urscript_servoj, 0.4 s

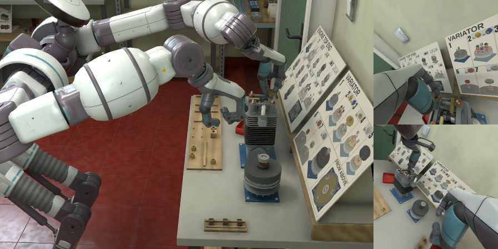R joints -5 106 61 101 102 -68 7, 719 -443 287, 0 0 -100, 94 35 0, 9, tips 24 37 133, 26 79 135, 9 54 93. L joints 142 6 -90 72 64 -103 96, 880 -112 242, 5 3 -100, -82 -57 -6, 0, tips 17 -43 153, 30 -71 154, 9 -55 88. Torso joints 276. Base. Camera 686 -1513 896, -5 87 -49, 100 5 -1
servoj([-0.0945, 1.8553, 1.0647, 1.7698, 1.7802, -1.1854, 0.1144]) # right
rq_move(237) # right
set_thumb([0.024, 0.037, 0.133]) # right
set_index([0.026, 0.079, 0.135]) # right
set_middle([0.009, 0.054, 0.093]) # right
servoj([2.4704, 0.1011, -1.5654, 1.2648, 1.1102, -1.7918, 1.6700]) # left
rq_move(255) # left
set_thumb([0.017, -0.043, 0.153]) # left
set_index([0.030, -0.071, 0.154]) # left
set_middle([0.009, -0.055, 0.088]) # left
set_torso([0.276])
set_base([0.000, 0.000, 0.0000])

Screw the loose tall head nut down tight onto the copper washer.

rq_move(236) # right
set_thumb([0.024, 0.038, 0.133]) # right
set_middle([0.009, 0.054, 0.092]) # right
servoj([2.4701, 0.1018, -1.5658, 1.2656, 1.1092, -1.7909, 1.6695]) # left
rq_move(241) # left
set_thumb([0.017, -0.038, 0.153]) # left
set_index([0.030, -0.076, 0.154]) # left
set_middle([0.009, -0.055, 0.087]) # left
